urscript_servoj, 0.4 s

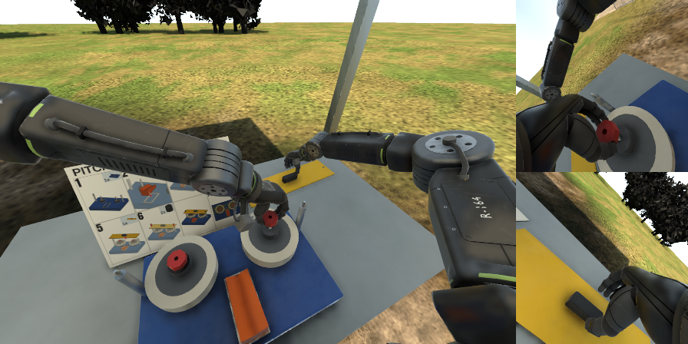R joints 100 38 -123 73 94 -30 19, 667 -229 64, 0 0 -100, 95 32 0, 44, tips 13 11 104, 18 68 105, 4 68 105, -10 68 103, -23 70 91. L joints 123 21 -112 124 89 -35 38, 364 -74 196, 0 1 -100, -34 94 1, 30, tips 13 -16 104, 20 -59 105, 6 -59 105, -8 -35 47, -18 -35 43. Torso joints 644. Base. Camera 138 -13 542, 74 -10 -66, -13 -99 0
servoj([1.7380, 0.6603, -2.1538, 1.2703, 1.6415, -0.5304, 0.3331]) # right
rq_move(115) # right
set_thumb([0.013, 0.011, 0.104]) # right
set_index([0.018, 0.068, 0.105]) # right
set_middle([0.004, 0.068, 0.105]) # right
set_ring([-0.010, 0.068, 0.103]) # right
set_little([-0.023, 0.070, 0.091]) # right
servoj([2.1527, 0.3680, -1.9506, 2.1657, 1.5465, -0.6062, 0.6679]) # left
rq_move(160) # left
set_thumb([0.013, -0.016, 0.104]) # left
set_index([0.020, -0.059, 0.105]) # left
set_middle([0.006, -0.059, 0.105]) # left
set_ring([-0.008, -0.035, 0.047]) # left
set_little([-0.018, -0.035, 0.043]) # left
set_torso([0.644])
set_base([0.000, 0.000, 0.0000])

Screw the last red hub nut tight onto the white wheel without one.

rq_move(114) # right
set_ring([-0.010, 0.068, 0.102]) # right
servoj([2.1439, 0.3627, -1.9540, 2.1664, 1.5282, -0.5951, 0.6805]) # left
rq_move(206) # left
set_thumb([0.015, -0.035, 0.100]) # left
set_index([0.019, -0.050, 0.103]) # left
set_middle([0.005, -0.050, 0.102]) # left
set_ring([-0.009, -0.036, 0.047]) # left
set_little([-0.018, -0.034, 0.044]) # left
